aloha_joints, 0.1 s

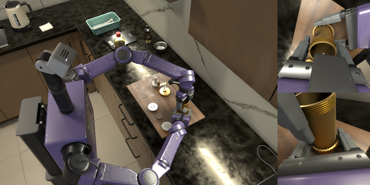R joints 65 19 95 72 104 15 -45, 630 114 35, 43 84 -33, 89 -45 0, 71. L joints 114 9 44 58 109 86 130, 630 116 93, 0 0 -100, -84 -54 0, 70. Torso joints 733. Base. Camera 288 -726 1193, 7 67 -74, 98 -18 -7
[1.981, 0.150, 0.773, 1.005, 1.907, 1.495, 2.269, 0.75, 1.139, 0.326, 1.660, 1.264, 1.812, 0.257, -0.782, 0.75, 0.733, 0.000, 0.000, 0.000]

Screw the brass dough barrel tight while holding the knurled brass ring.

[1.980, 0.150, 0.773, 1.004, 1.907, 1.495, 2.269, 0.56, 1.139, 0.325, 1.660, 1.261, 1.812, 0.258, -0.784, 0.65, 0.733, 0.000, 0.000, 0.000]
